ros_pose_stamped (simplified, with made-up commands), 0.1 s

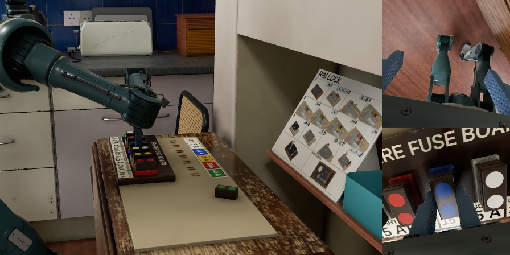R 406 -262 813, 1 0 -100, -66 -76 0, 26. L 308 169 1076, 0 0 -100, 0 -100 0, 110. Base. Camera -701 -1288 1294, 77 57 -27, 60 -80 1
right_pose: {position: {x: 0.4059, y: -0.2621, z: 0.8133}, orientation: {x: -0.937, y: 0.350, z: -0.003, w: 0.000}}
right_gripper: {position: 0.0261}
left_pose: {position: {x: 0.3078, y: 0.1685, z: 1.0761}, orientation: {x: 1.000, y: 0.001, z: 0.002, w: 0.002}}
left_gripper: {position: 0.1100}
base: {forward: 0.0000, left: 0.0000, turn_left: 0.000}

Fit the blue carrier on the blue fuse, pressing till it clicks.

right_pose: {position: {x: 0.4059, y: -0.2621, z: 0.7983}, orientation: {x: -0.937, y: 0.350, z: -0.001, w: 0.000}}
right_gripper: {position: 0.0000}
left_pose: {position: {x: 0.3107, y: 0.1671, z: 1.0759}, orientation: {x: 1.000, y: 0.001, z: 0.000, w: 0.001}}
base: {forward: 0.0002, left: 0.0000, turn_left: 0.000}
